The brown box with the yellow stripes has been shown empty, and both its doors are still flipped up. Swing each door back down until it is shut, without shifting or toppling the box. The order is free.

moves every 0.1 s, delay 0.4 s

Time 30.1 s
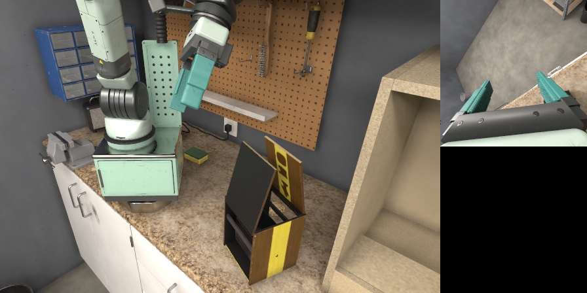C529 R485548359470581450469541586094e432497428

hold
R504503506502498501500
R511508515504496503495
R520515526507493505500
R527520535509489507496
R530522540511487507500
R529521539512486506497
R527520537512485506500e515509485
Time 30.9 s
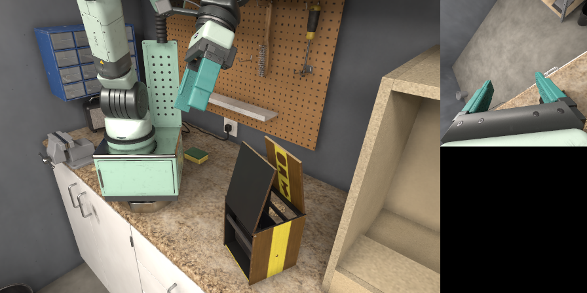C529 R490551364469583453463535586089e434498427

R525519534512485505496e514510484
R523517531511484504500e513509486
R521516529511484504496
R519514526510484503500
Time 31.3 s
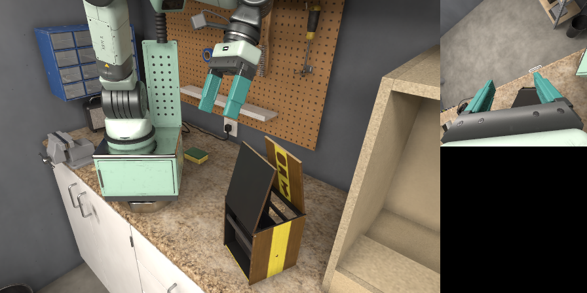C529 R502560381470587461443516580082e440501422

R518513524510483502496
R515511520509482501500
R513509517508482500496
R512508516507482499500
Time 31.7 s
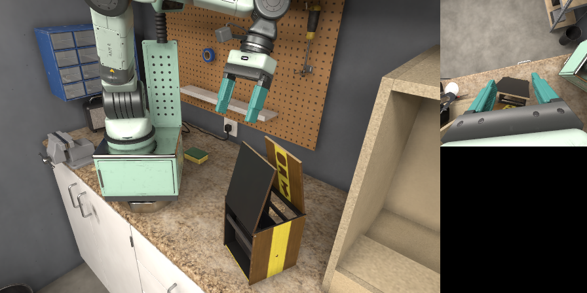C529 R511567393473591468425501566074e446505417

R510507513506482499496e498506490
R509506511505481499500
R507505509504481498496
R507504508503481498500
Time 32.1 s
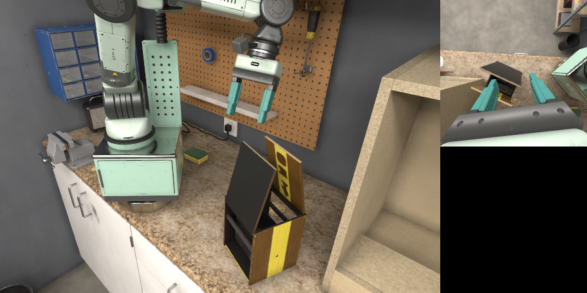C529 R517571401480594473410494544066e447507414

R506504506502480498500
R505503505501480497500
R504503505501481497500e490504491
R504503504499481497500e491505490
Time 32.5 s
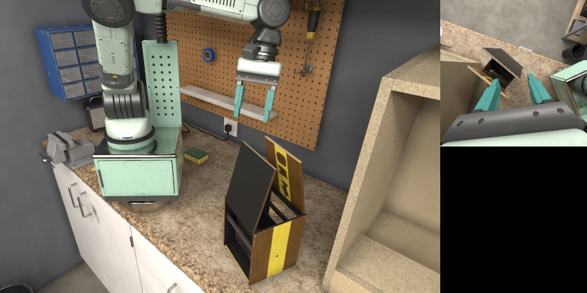C529 R520573405490596474402494517058e445508411

R505503503498481497500
R505502504497481497500
R505502504496481498500
R505503504495481498500
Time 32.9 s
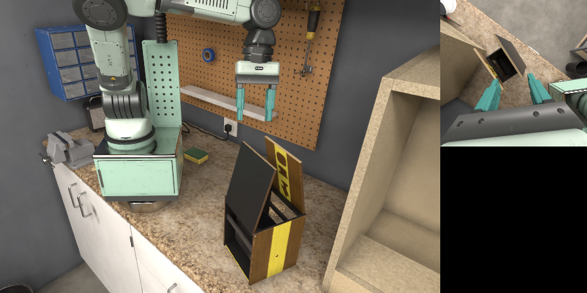C529 R522575407501596473401498489058e442510408

R505503504495482498500
R505503504494483498500
R506503504494484499500e497504495
R505503503495488499500e499504495
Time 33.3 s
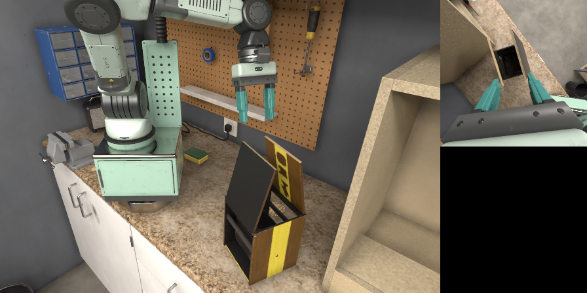C529 R524576409512594469408500462058e439511406

R503502503496491499500
R502501501498495499500
R501500501499498500500
hold
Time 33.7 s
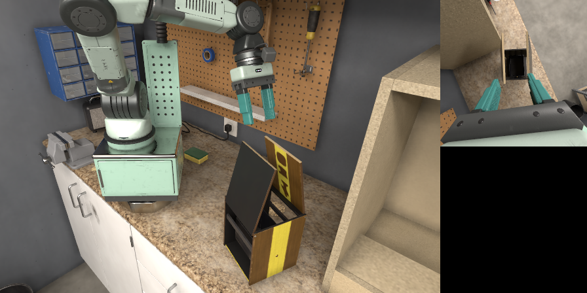C529 R526577410521591466419497442058e437512404

R500500500
hold
hold
R508507501
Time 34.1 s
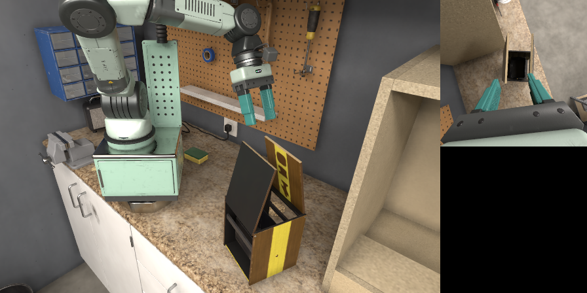C529 R527577411523591465421496438058e437512404

R516515501
R518524498
R515530493e520513490
R512532489
R510532488
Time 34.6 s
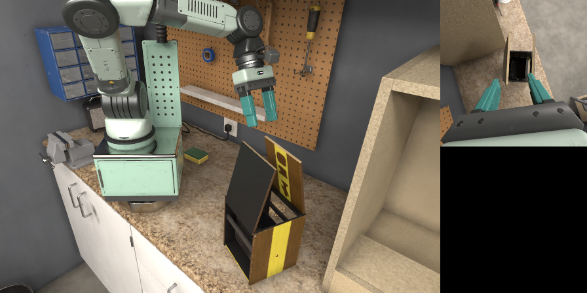C529 R530580411523591465421496439058e441513404

R510530489
R513527492498498500500
R523515500493493499500e523510499
R532504508488489499500e530506507
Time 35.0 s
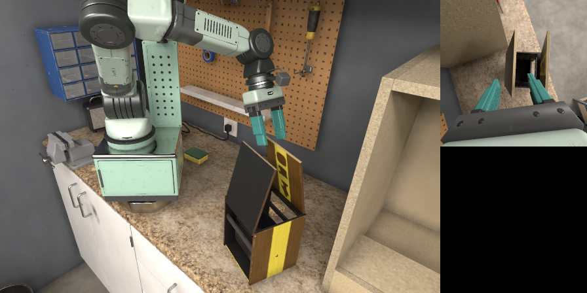C529 R535593407523591465421496439058e448518400

R533499514486487499500
R528501517485487499500
R525504519484487499500
R521508520484487500500
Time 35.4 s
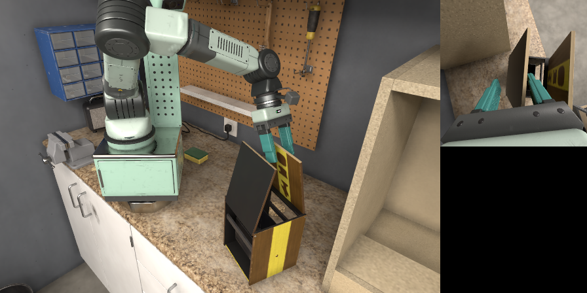C529 R545600406527587459427491433058e458523399

R517509518485488501500
R516511519484488501500
R515511517484489501500
R514511516484490502500e527512515
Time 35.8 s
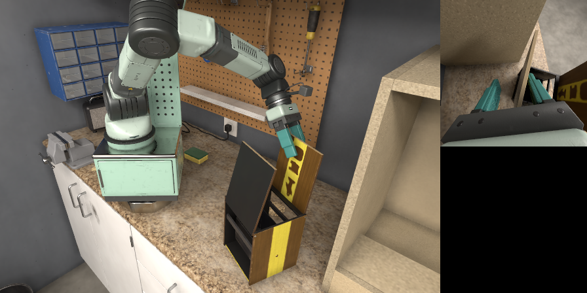C529 R555602414536576446440475424058e470523406

R514511511483490502500
R515511507483490502500
R515512505482491503500
R513512505483492503500
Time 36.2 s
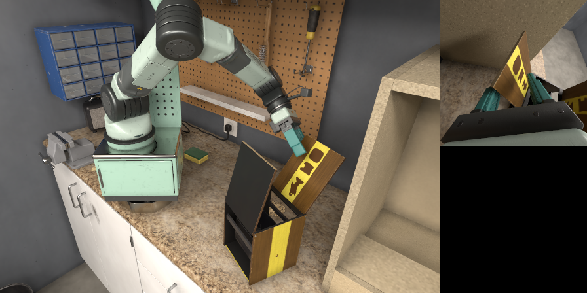C529 R562606421544564437454456423058e482526413

R513512505482492503500
R512513505482493504500
R512517505483493506500
R511522505486494509500
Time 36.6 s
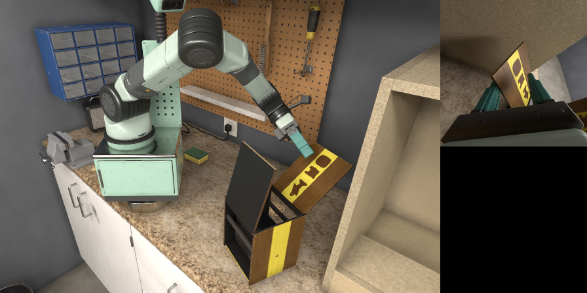C529 R568611424551549429465436432058e493532420

R510527505489495513500
R508530504491497516500
R505533503494497518500
R503534502496497519500
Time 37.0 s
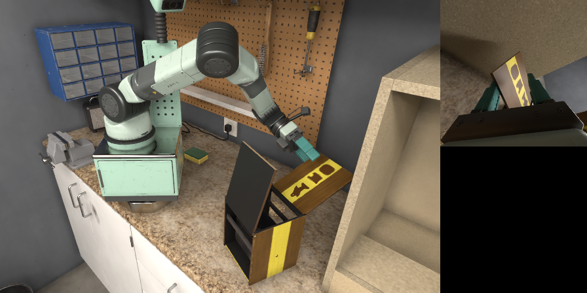C529 R573618426554536424478418446058e502540427

R500535499497497519500
R497534498498496519500
R492534496498495519500
R488533495498495519500e503515494
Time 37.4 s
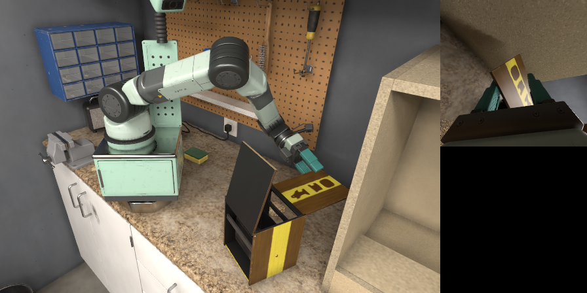C529 R575632427548541423503411455058e508549431

R485531492498495518500
R483529490499495518500
R479527489500494519500
R477524489500493518500
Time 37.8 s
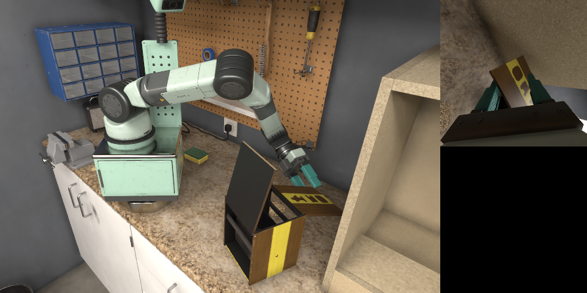C529 R572646426540551424530414459058e510556431

R475521488501493518500
R473519487501493518500
R476513491501493516500
R480510496501493514500
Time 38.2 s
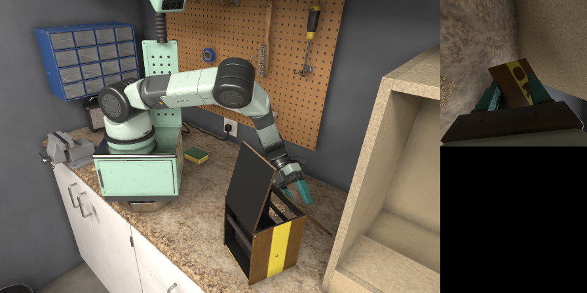C529 R564658421532559426555425464058e510559428

R487506502502494512500
R492503505502495509500
R495502506501496507500
R497502505501497506500
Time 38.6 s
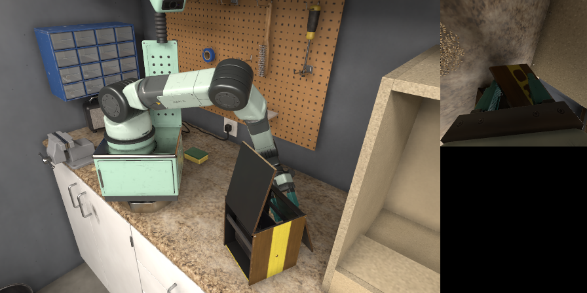C529 R554664417525567430575441470058e508558423

R499501505501498505500
R499501505501498504500
R498501505501497504500
R498501505501498503500
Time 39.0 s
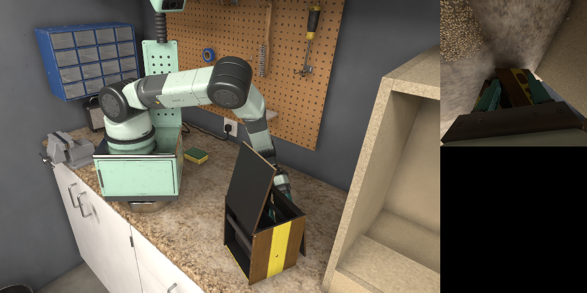C529 R551665419521571433583450474058e507557423

R498500506500499502500
R499500508
R502500506
R507500502
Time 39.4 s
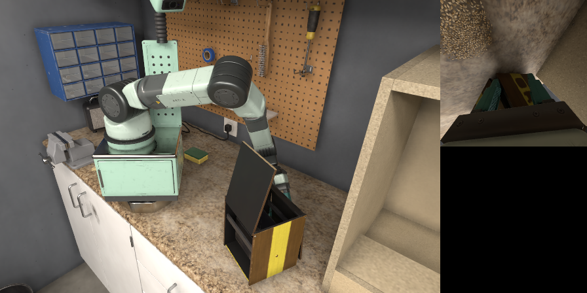C529 R551666422519573435586455476058e508556424

R508500493
R507501487
R501500487
R496500493
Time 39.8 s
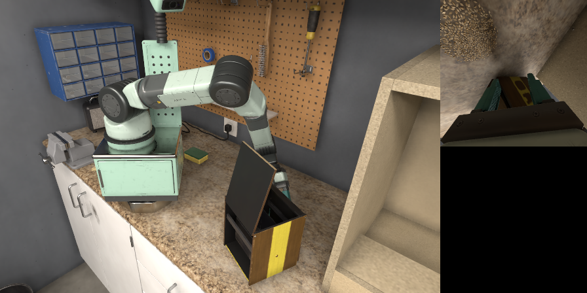C529 R552666424519573434587456476058e509557426

R495500497
R497500499
hold
hold
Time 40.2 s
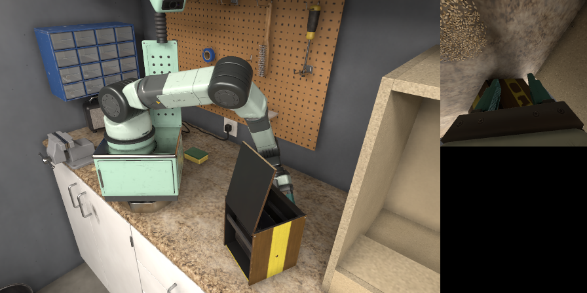C529 R553666419519573434587456476058e507557424

R501496505
R503491511501499500500
R507480514504498501500e494485499
R510469511507496502500e486475493
R511458506510494502500e477464487
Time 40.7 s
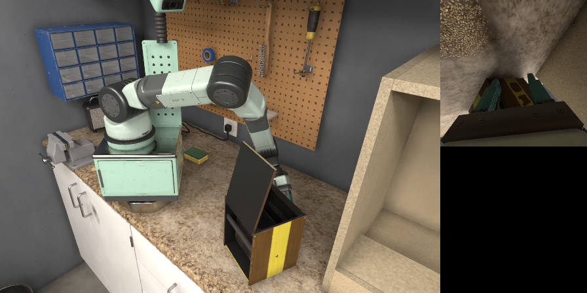C529 R552666419519573434587456476058e507556424

R510451501513492502500e469459482
R508450497514492503500e463460479
R506449494514491503500e461465479
R504448492514491503500e459469478
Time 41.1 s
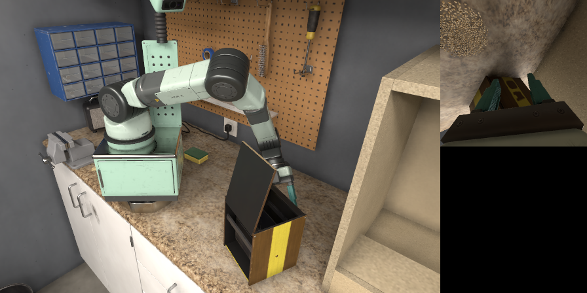C529 R555656424521578441588459477058e502546421

R502451490514490503500
R500450486515490503500
R497451484515490504500
R494452481515489504500
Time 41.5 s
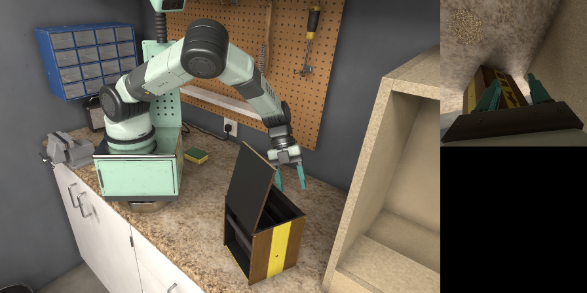C529 R558634423524588460592467481058e486531413

R491454478514488504500
R488457475514488504500
R485460473514488505500
R482462469514488505500
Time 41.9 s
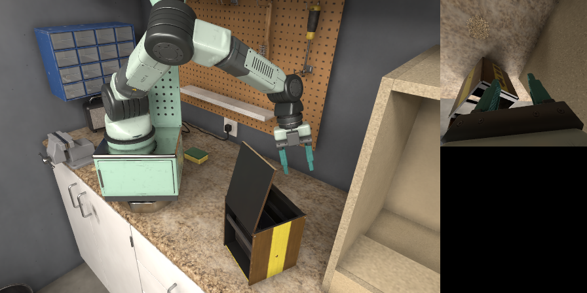C529 R557613417523596483596474489058e470526403

R480466467513488506500
R477471464512487506500
R475475463512487507500
R471479460512487507500
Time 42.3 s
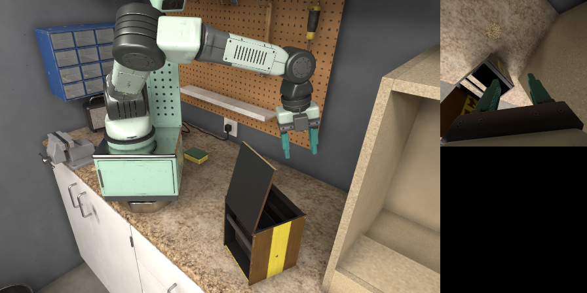C529 R552595407519598506598481501058e459530394

R470483460511488508500
R472490462510489508500
R475495467508490507500
R479499474506492506500
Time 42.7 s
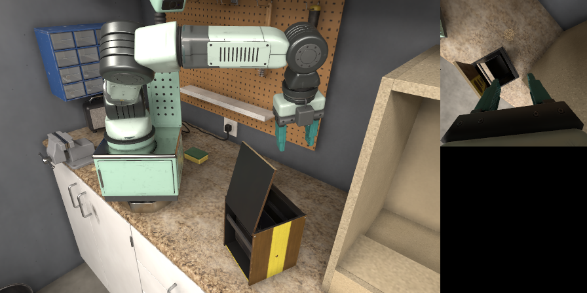C529 R542582392508596526598487517058e457536388

R486501483503495505500
R493502491
R498501497500499502500
hold
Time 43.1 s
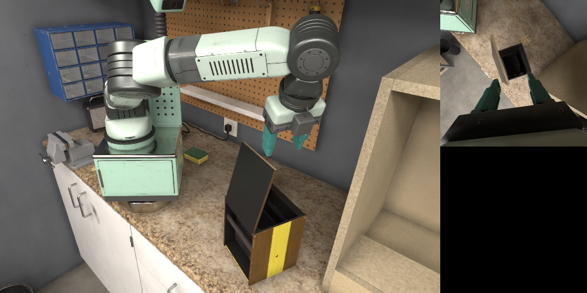C529 R531577377496592540595491530058e462542387

hold
R500510505500500500500
R499520510
R497528514
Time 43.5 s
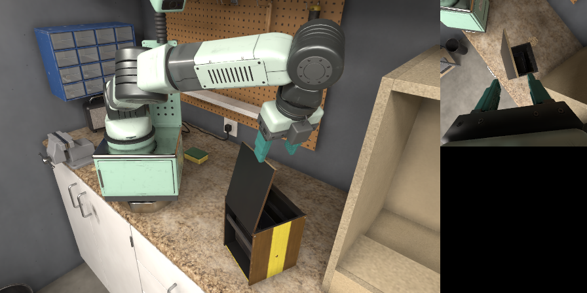C529 R528578374491591541594494533058e464544387

R497531515
R497533515
R496532514
R490527510501500500500
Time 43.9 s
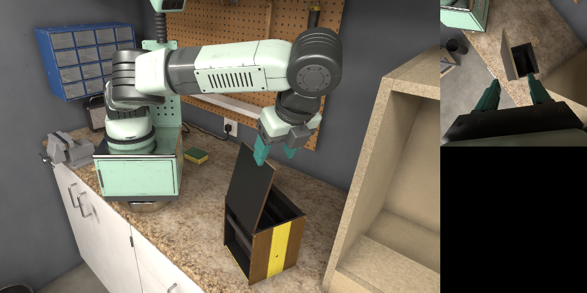C529 R528583376491591541594494534058e459545384

R483521503503501499500
R473512491507504498500
R467506481511506497500
R470510474514508495500
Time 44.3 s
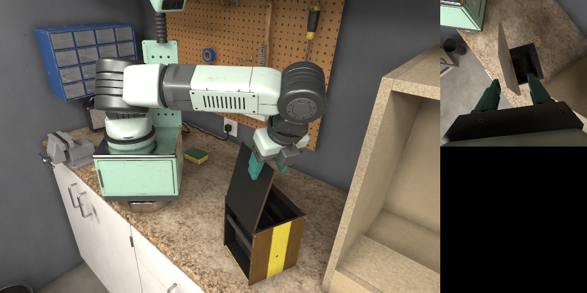C529 R526597383491591541594494534058e453548380

R479517474515509493500
R486521475515510491500
R490521478514510490500
R491520481512510489500
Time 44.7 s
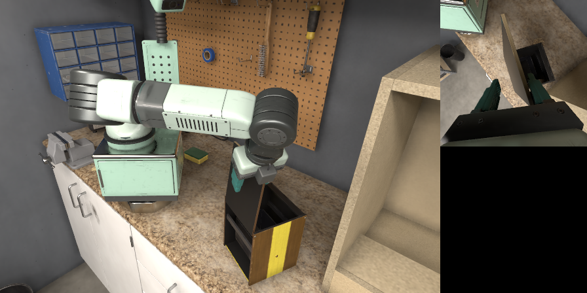C529 R515602378497585552596488527058e439554375

R490521483511511488500
R489520486510511487500
R487524487509511487500
R486532488508508487500
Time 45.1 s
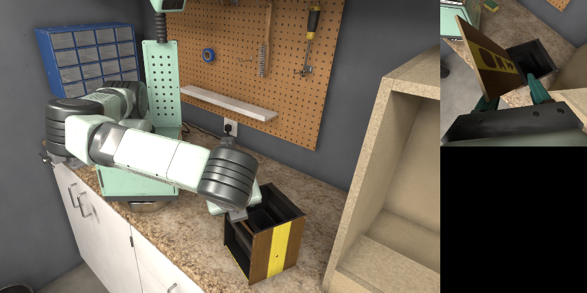C529 R509610368516572568595471508058e429569371

R487539490507506489500e481551504
R492546493506503490500e491552506
R497550497505502491500e501546506
R505551501504501492500
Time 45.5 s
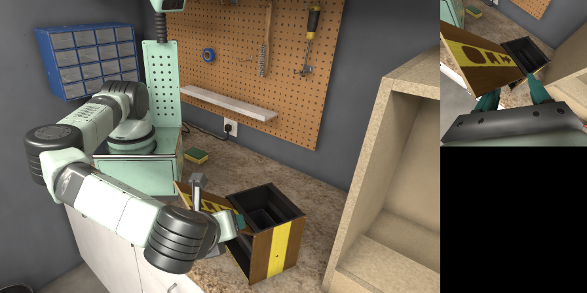C529 R504620362539556573588454489058e417584371

R513549505504501493500
R521547508504501493500
R526544511503501493500
R529532512502501493500
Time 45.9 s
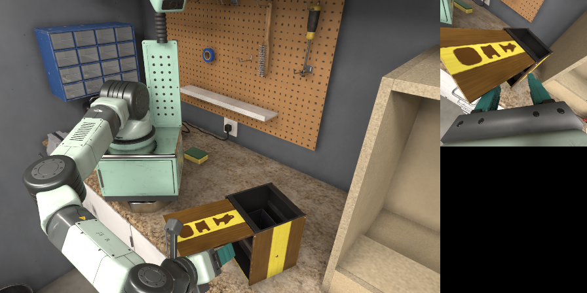C529 R501640359550543575580443480058e416604373

R530522514502501494500
R531512513502501495500
R531508513502501496500
R523504506502501496500
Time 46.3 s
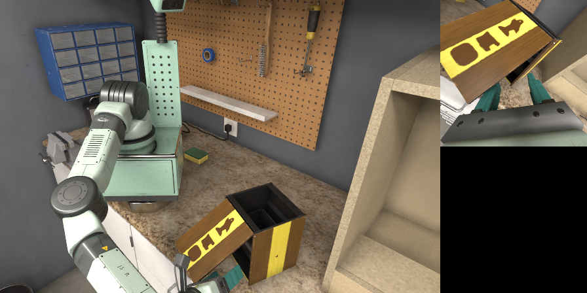C529 R510658363555534576573436476058e427617377

R514502500502501496500
R507500496501501497500
R505499496501501498500
R503499496501501498500
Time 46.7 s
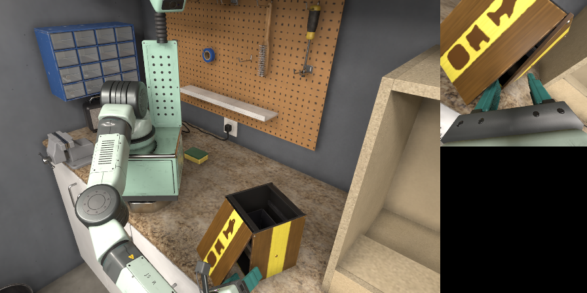C529 R523663368558527577568431473058e437622379

R502500496501500498500
R502500496500500498500
R503500496500500498500
R503500494
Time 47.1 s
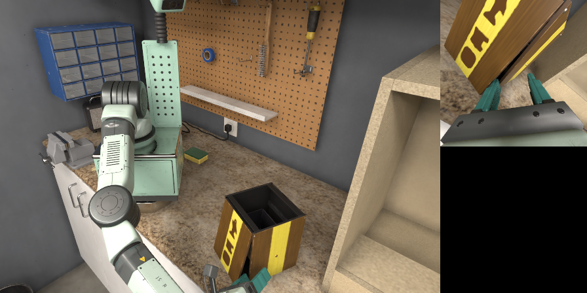C529 R526663367560523577564429471058e441622380

R502500492
R498500493
R494500497
R491500506
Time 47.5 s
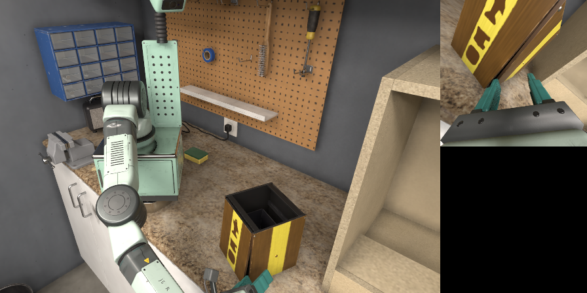C529 R527664365561521577562427471058e446622381

R493500514
R498500513
R503500508
R505500503
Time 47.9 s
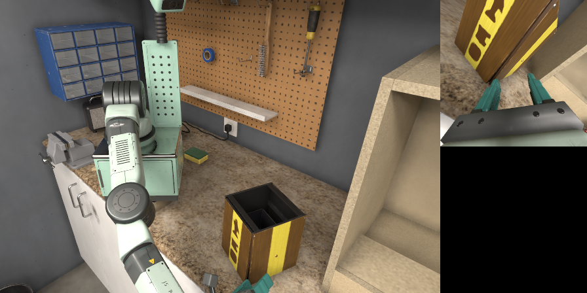C529 R526664363561521577562427471058e445622381

R504500501
hold
hold
hold
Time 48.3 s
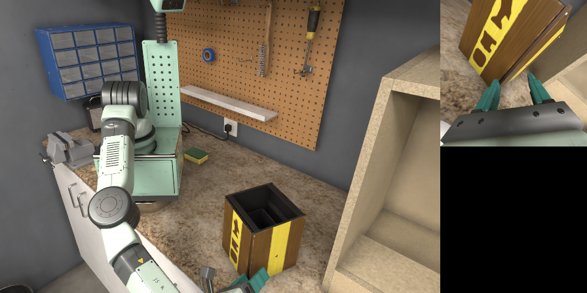C529 R525664368560521577562427471058e439624380

R496499496
R492498490500500500503
R488494484499500501500
R487490480497500502517
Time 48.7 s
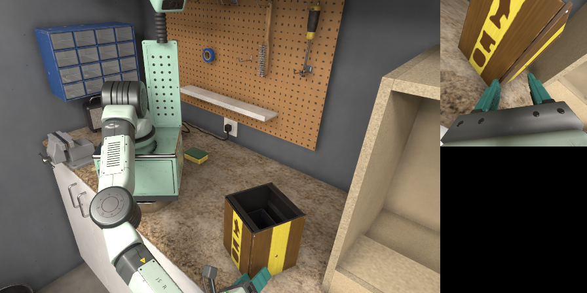C529 R526664368561521577562427471058e440624380

R488480476493500505500
R492470474490500508514
R496463475488500510500
R498462477487500511506
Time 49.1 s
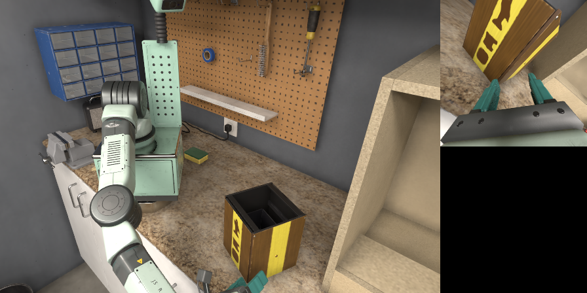C529 R522661362560523576563428472075e441621379

R499462477487500511500
R499463478487500510500
R499469482489500508500
R499476486492500506500
